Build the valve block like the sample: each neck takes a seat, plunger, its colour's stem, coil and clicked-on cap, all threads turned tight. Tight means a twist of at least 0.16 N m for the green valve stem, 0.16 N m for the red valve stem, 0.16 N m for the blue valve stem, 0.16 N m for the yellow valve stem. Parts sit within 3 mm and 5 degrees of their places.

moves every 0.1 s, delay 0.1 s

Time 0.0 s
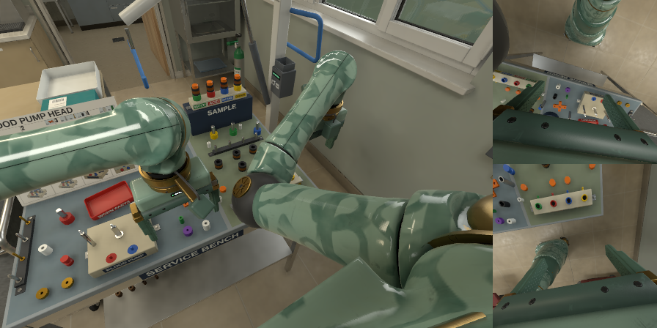C547 R544610361500600500587500550110e505583306 L470601307500600500414500450110e409544269 E470547

hold
R501500499
R503499499499500498500
R507499497498499495500
R512498496497498492500
R517497494496498489500
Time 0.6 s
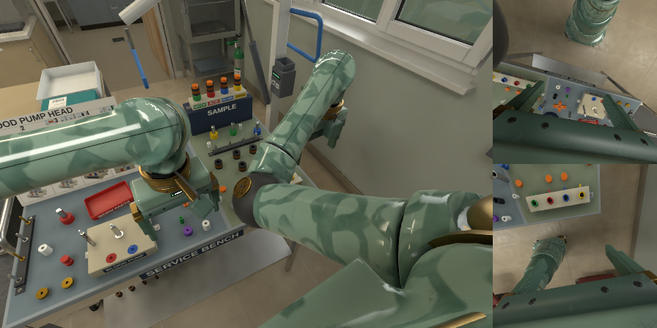C547 R546610360505600498586497551110e505583306 L470601307500600500414500450110e409544269 E470547

R521495493495497485500
R525492492494496482500
R529488491493496479500e504505498 L500499499
R532483491491495476500e504505498
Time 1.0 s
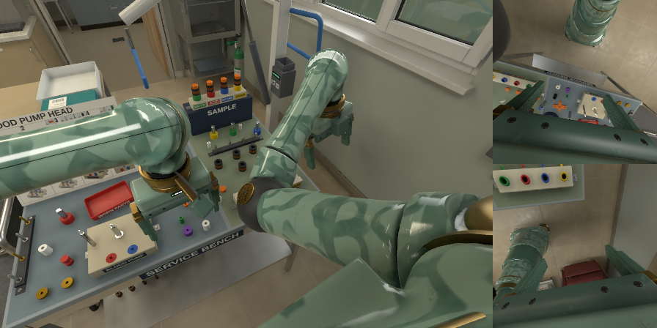C547 R555607357528596491581482556110e507586305 L470601307500600500414500450110e409544269 E470547

R534476492490494472500e506507498
R535468493489494469500e508510497
R533459495489494466500e508510497
R529450497488493463500e509511496
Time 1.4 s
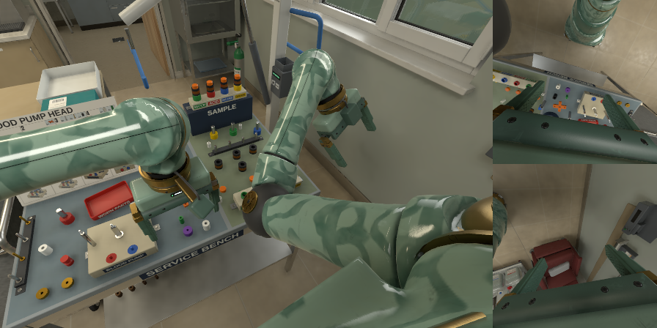C547 R570596354565573481563460566110e509588304 L470601307500600500414500450110e409544269 E470547

R523441499487493460500e511513495
R513434503486493457500e513514493
R502429507486492455500e515516492
R489428510486491454500e518518491
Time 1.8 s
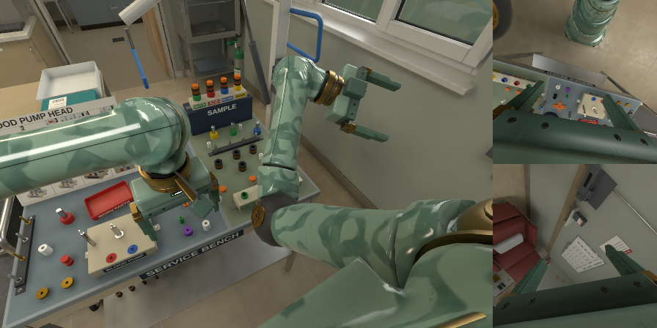C547 R578569354596519481527448581110e514593303 L470601307500600500414500450110e409544269 E470547

R477431513487491452500e521520489
R466439515487490452500e526521487
R458451517487488453500e533523485
R454466517487486455500e540525482
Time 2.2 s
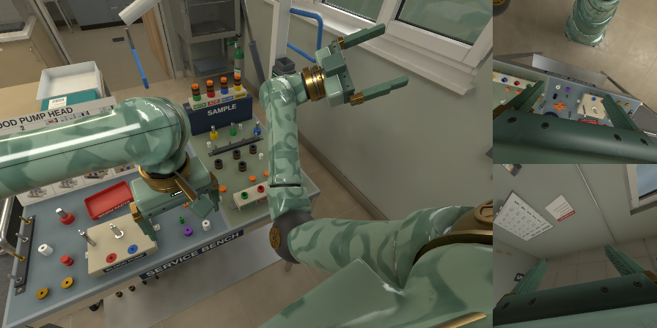C547 R567542360587451498482463591110e522601298 L470601307500600500414500450110e409544269 E470547

R453481517487483456500e548525479
R455496516486480459500e556522475
R457509515485476463500e562518473
R459519514482472468500
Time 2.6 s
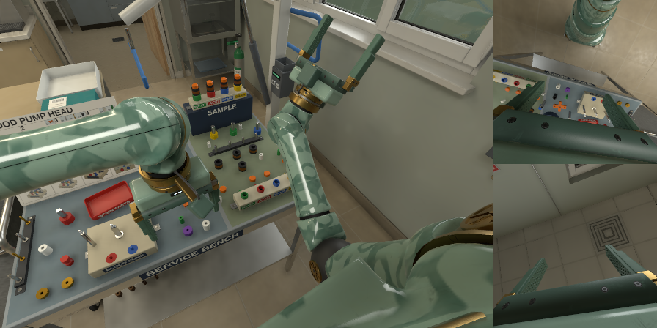C547 R547535368540413529447504585110e541611290 L470601307500600500414500450110e409544269 E470547

R461526515479470472500
R464529517477470477500
R466529519475472481500
R466526519475475483500
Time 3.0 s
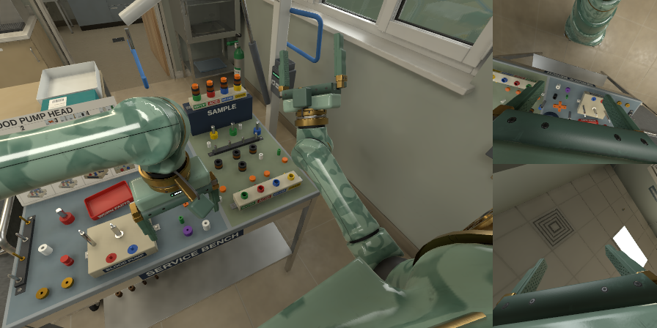C547 R530546375487422561428550547110e567613281 L470601307500600500414500450110e409544269 E470547

R464524518476478482500
R463523516479481480500
R462522511483484477500
R461522506487487475500e499492519
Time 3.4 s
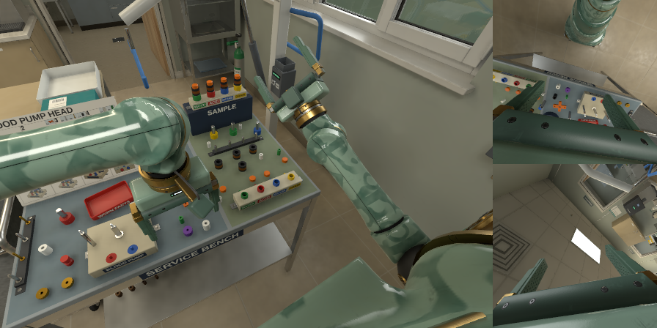C547 R514557383448454573438578505110e579608285 L470601307500600500414500450110e409544269 E470547

R461524501491487472500e493494519
R463525497494487470500e492493520
R467526492497486469500e492492521
R473526489499485468500e492492521
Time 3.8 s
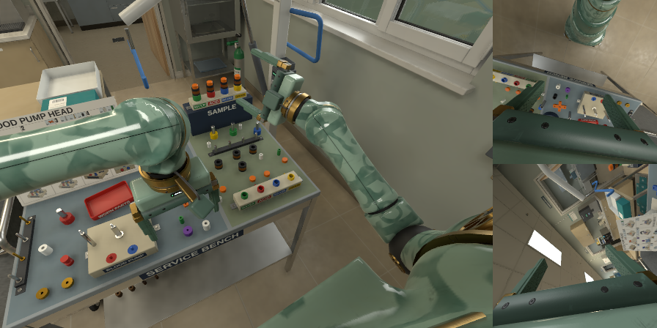C547 R498568383424491564477596486110e577605293 L470601307500600500414500450110e409544269 E470547

R479526487500484468500e492491521
R485525485502484469500e492490521
R492524483504483469500e493490519
R499522484505483469500e493489519
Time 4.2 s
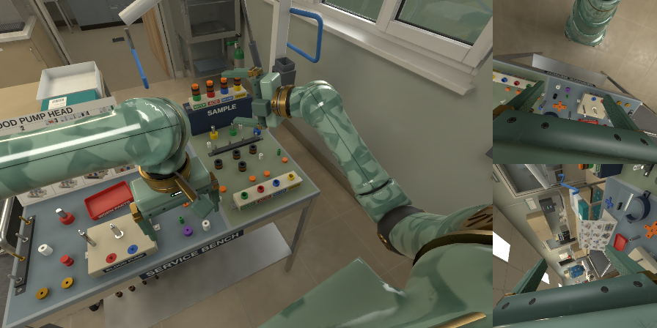C547 R490579378416528546525596488110e574601301 L470601307500600500414500450110e409544269 E470547

R505520486506482469500e492488519
R511518488507482470500e493488518
R515514490507482471500e493487518
R518510492508482471500e493486518
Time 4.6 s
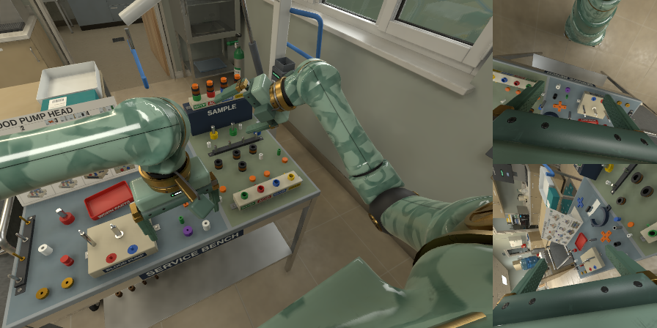C547 R493588372426560530565575509110e571597309 L470601307500600500414500450110e409544269 E470547

R520504495510481472500e494484519
R521497497510480472500e497480520
R521489498511479472500e499472524
R518480498511479474500e504464527
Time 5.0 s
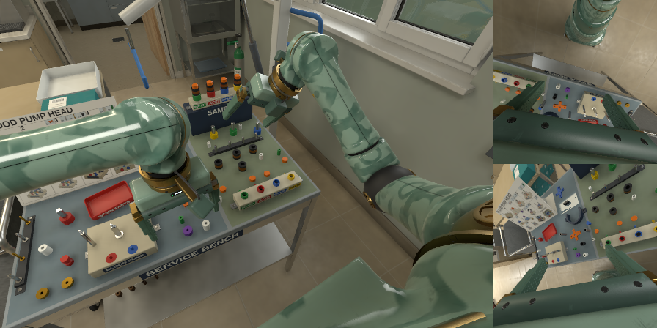C547 R501589370449583522583540539110e568590317 L470601307500600500414500450110e409544269 E470547

R513477496507483478500e510458526
R512478494503488482500e514458521
R513482492500492486500e516459516
R514488490497496489500e517464510
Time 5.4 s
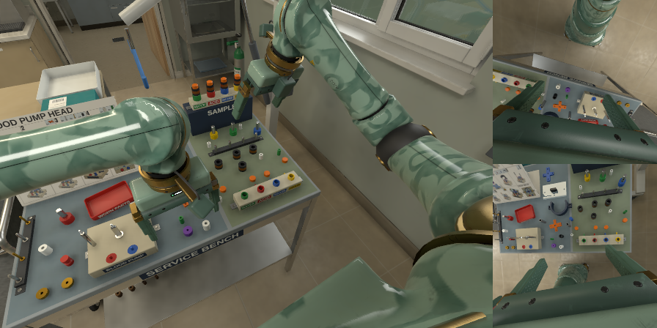C547 R507580368472594521579510561110e572574327 L470601307500600500414500450110e409544269 E470547

R517491490496499491500e517467506
R520493491495501492500e518470503
R521495491495502492500e517473501
R521495492495503493500e516476499
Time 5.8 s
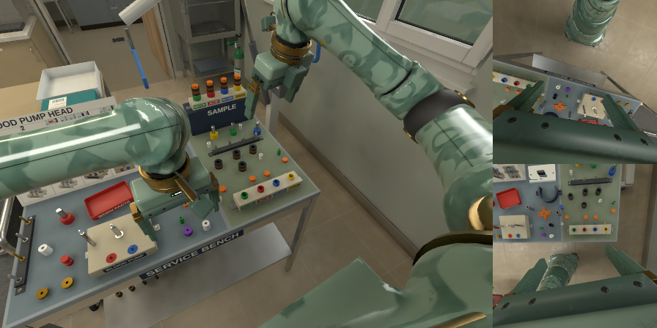C547 R514576364485598515579503561110e579559330 L470601307500600500414500450110e409544269 E470547

R521496492494504494500e514479498
R520497493494504495500e513482497
R519498493495504495500e513484496
R518498493495504496500e511487496
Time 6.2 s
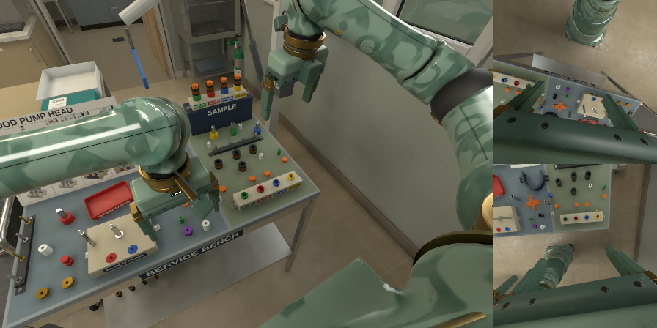C547 R523575361494600508582500557110e586550329 L470601307500600500414500450110e409544269 E470547

R516498494496504497500e510488496
R513498495496504498500
R510499495497503498500
R508499496498502498500
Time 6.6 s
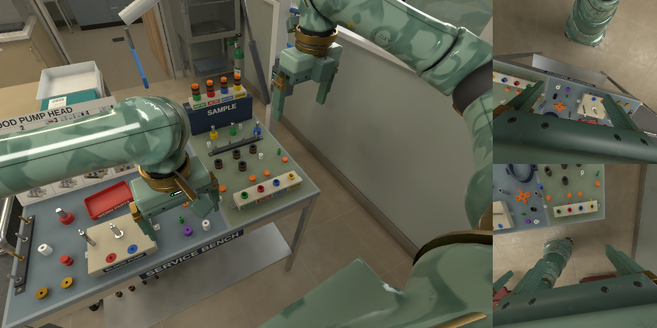C547 R530574359498600502586500552110e590545327 L470601307500600500414500450110e409544269 E470547

R506500497498501499500
hold
hold
hold
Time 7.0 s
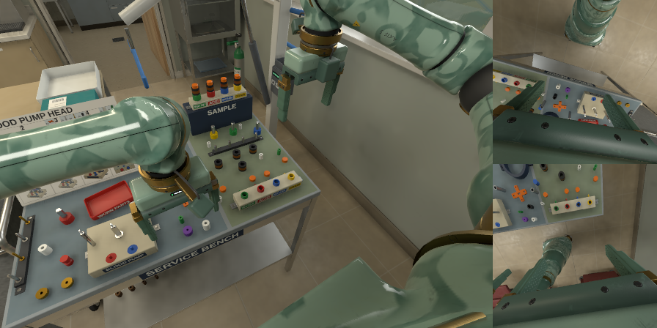C547 R532574358500600500586500550110e592544326 L470601307500600500414500450110e409544269 E470547

R500499499
B501499498
B504498495
B507496491
R500500501500501500500 B509494487
B512492484
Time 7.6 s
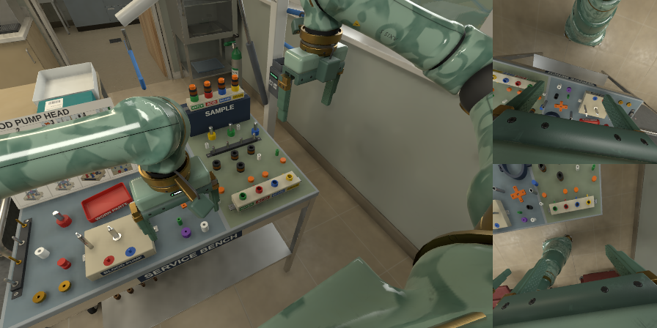C547 R532574358500600500586500550110e592544327 L470601307500600500414500450110e409544270 E470547

R501500500500500500500 B514491480
B516490477
B518489474
B521487471
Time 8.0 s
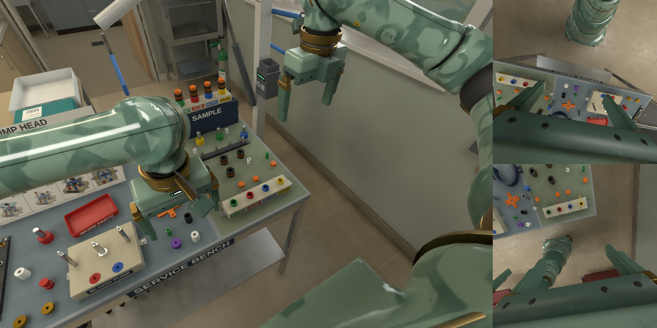C547 R532574358500600500587500550110e592543327 L470601307500600500414500450110e409544269 E470547

R500500501 B522485469
B524484467
B525484465
B526483463
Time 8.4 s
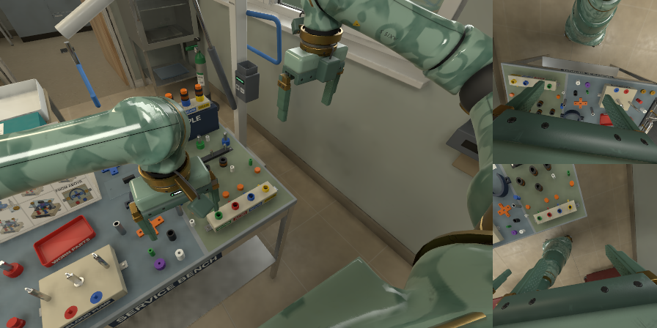C547 R532574358500600500587500550110e592543326 L470601307500600500414500450110e409544269 E470547

B527482461
B528481460
B529481460
B529481460
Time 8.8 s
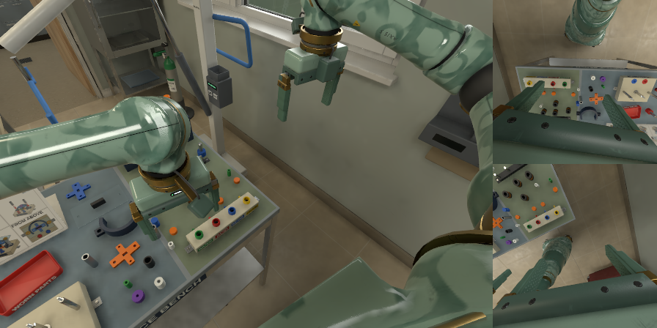C547 R532574358500600500587500550110e592543327 L470601307500600500414500450110e409544269 E470547

B529481459
B529481459
B529481459
B528481461
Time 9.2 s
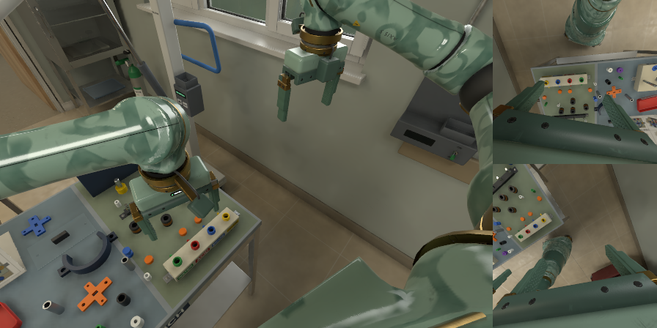C547 R532574358500600500587500550110e592543327 L470601307500600500414500450110e409544269 E470547

B527482462
B526483463
B524484465
B523485467
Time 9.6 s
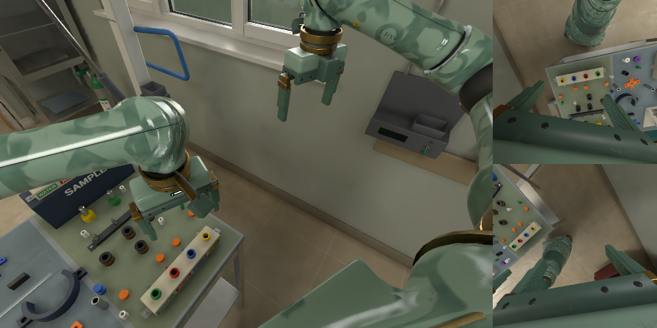C547 R532574358500600500587500550110e592543326 L470601307500600500414500450110e409544269 E470547

B522486470
B520487472
B518488475
B515490478
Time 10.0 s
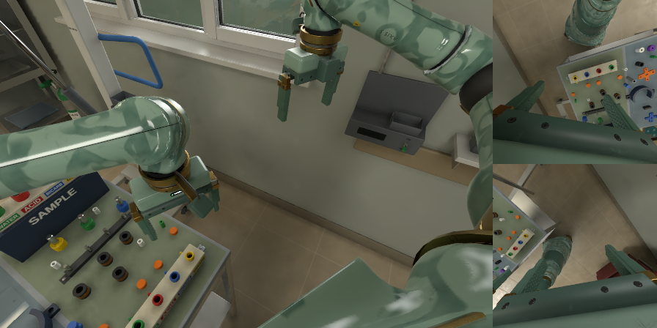C547 R532574358500600500587500550110e592543326 L470601307500600500414500450110e409544269 E470547

B513492481
B511493485
B509495489
B506496492
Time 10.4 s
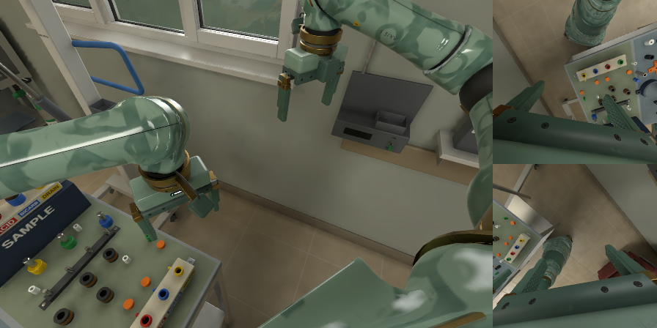C547 R532574358500600500587500550110e592543327 L470601307500600500414500450110e409544269 E470547

B503498495
hold
hold
hold
